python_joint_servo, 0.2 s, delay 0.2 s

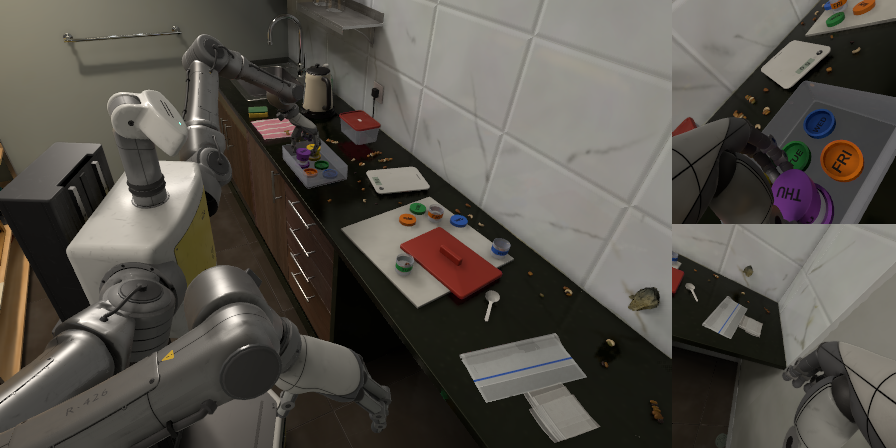R joints 76 121 -49 124 -73 70 -150, 402 -378 316, 0 0 -100, 100 0 0, 104, tips 9 -10 133, 25 112 135, 6 113 135, -11 113 131. L joints 42 125 -85 91 150 -33 -46, 302 791 65, -11 0 -99, -99 -9 11, 49, tips 13 -16 134, 26 -81 136, 6 -79 136, -11 -47 60. Torso joints 600. Base. Camera 389 -676 855, 3 79 -61, 100 0 4
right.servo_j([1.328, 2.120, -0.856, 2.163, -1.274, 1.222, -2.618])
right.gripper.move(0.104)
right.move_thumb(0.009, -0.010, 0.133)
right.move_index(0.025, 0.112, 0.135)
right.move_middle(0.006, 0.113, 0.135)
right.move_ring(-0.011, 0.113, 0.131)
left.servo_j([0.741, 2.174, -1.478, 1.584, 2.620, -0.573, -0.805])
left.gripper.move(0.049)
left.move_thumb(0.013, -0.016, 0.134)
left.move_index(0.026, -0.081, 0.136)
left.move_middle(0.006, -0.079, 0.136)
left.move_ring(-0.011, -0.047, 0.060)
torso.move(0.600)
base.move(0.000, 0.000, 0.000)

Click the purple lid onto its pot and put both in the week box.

left.servo_j([0.748, 2.159, -1.496, 1.580, 2.633, -0.554, -0.822])
left.gripper.move(0.033)
left.move_thumb(0.012, -0.030, 0.132)
left.move_index(0.024, -0.073, 0.134)
left.move_middle(0.006, -0.073, 0.134)
left.move_ring(-0.011, -0.046, 0.061)
